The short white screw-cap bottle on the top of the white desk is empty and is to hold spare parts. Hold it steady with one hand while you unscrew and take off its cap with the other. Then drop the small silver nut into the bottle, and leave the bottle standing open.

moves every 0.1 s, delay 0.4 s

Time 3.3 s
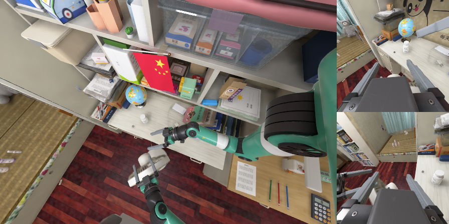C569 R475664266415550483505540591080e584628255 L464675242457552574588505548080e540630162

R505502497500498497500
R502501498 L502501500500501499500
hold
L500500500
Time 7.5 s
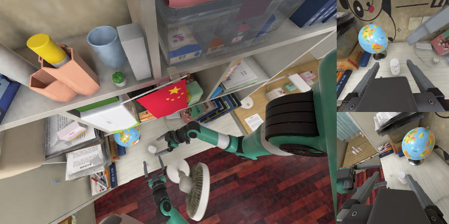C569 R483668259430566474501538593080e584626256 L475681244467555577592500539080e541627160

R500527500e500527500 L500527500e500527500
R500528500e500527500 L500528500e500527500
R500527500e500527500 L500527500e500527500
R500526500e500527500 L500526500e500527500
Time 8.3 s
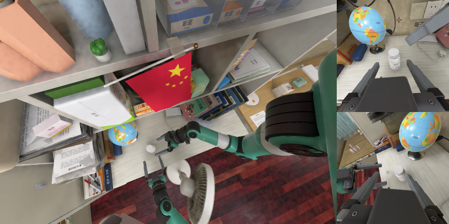C569 R483669262430566474501538593080e584627259 L475682247467555577592500539080e541629163

L500503500
hold
hold
hold
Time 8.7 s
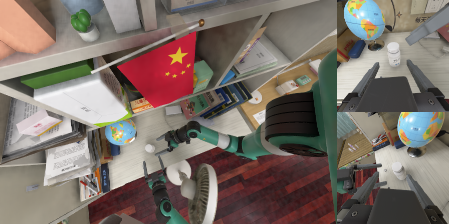C568 R484669261430566474502538593080e584629258 L476682246468555577592500539080e541630162

R500502502499499497484 L499502502
R498504505497497493500 L499504505
R495506510495496488500 L496513514500501500500
R492508515493495485500 L493523525500502500500
R491509519493494483500 L488533538500503500500
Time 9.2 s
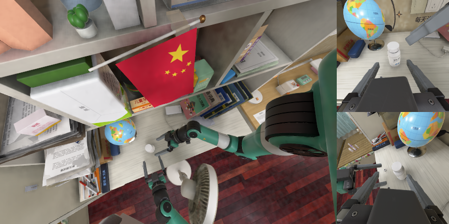C569 R480662259430566474502538593080e581623256 L473675243467555577592500539080e539624160

R491509520493494483500 L485538545500503500500
R493507517493494484500 L485534541
R496505512494495486500 L488526531
R499503507 L493516517499501500500
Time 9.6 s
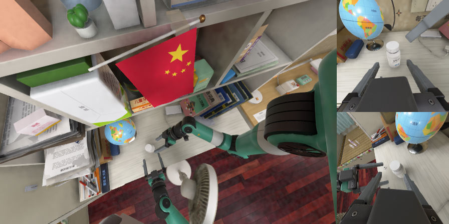C569 R479664261438572468502542591064e573625258 L472679247468555578592500538080e535625162

L497508508
hold
R500500500500500499500 L500501500500500500460
L500500500500500500460
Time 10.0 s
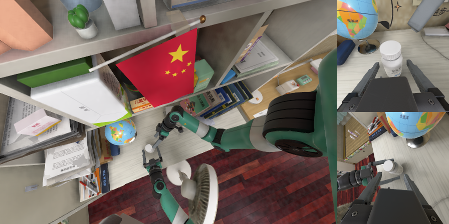C569 R477667267455579459505549587064e557626265 L467690261470554579593500536080e522626174

L500500500500500500460
L500500500500500500460
L500500500500500500460
L500500500500500500460
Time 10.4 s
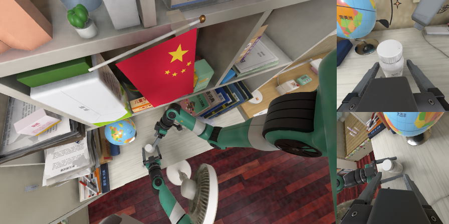C569 R477667268458580457505550587064e554625267 L466692263471555579594500535080e519625177

L500500500499500501490
L500500499494500505490
L499499498489500510490
L499497498485500514500
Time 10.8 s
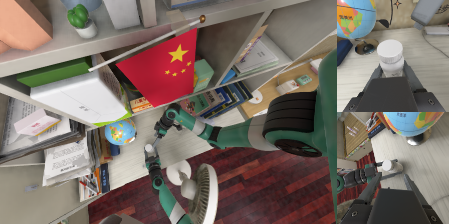C569 R477667268459580457506550587064e554625267 L466692263471554579594500535051e519625177

L499494497484500516500
L498492497483500517500
L496491497483500518500
R500500500 L495492497483499519500
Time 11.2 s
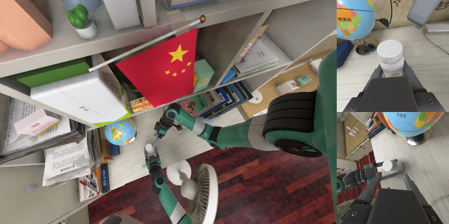C569 R477667268459580457506550587064e554625267 L466692263468558575594506535051e520625176

L495494496483499518500
L495496497485499516500
L496497498489500512500
L497499499493500507500
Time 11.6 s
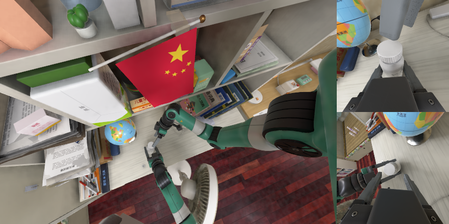C569 R477667268459580457506550587064e554625267 L466690262457564564591530530051e522626176

L499499499
hold
L500500500
hold
